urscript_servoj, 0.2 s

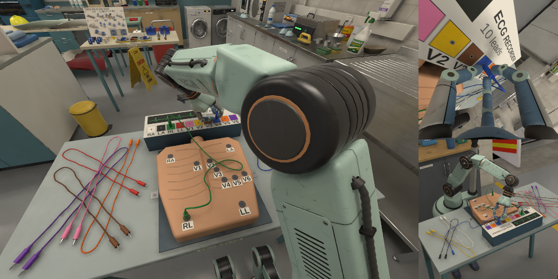R joints -22 20 74 -41 78 99, 563 57 113, 21 -54 -82, 32 -75 58, 18, tips 0 -21 147, 14 6 146, -13 5 146. Torso joints 86. Base. Head -13 46. Camera 80 192 484, 68 -16 -72, -22 -97 0
servoj([-0.3862, 0.3435, 1.2969, -0.7202, 1.3625, 1.7287])
rq_move(223)
set_thumb([0.000, -0.021, 0.147])
set_index([0.014, 0.006, 0.146])
set_middle([-0.013, 0.005, 0.146])
set_torso([0.086])
set_base([0.000, 0.000, 0.0000])
set_head([-0.2245, 0.7988])

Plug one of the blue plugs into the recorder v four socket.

servoj([-0.3141, 0.3335, 1.2313, -0.5307, 1.3599, 1.5895])
rq_move(221)
set_thumb([0.000, -0.020, 0.147])
set_index([0.016, 0.007, 0.146])
set_middle([-0.014, 0.006, 0.146])
set_head([-0.2234, 0.7992])
